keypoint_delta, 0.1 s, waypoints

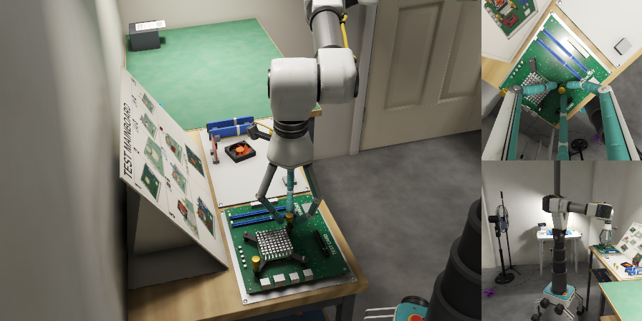R 61 624 645, 0 100 0, 92 0 39, 24, tips 0 -18 200, 16 9 199, -14 13 199. Camera 681, -3 60 80, 100 6 0

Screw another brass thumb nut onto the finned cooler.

R499500500520501483481501515t500501500i499500500m499496500
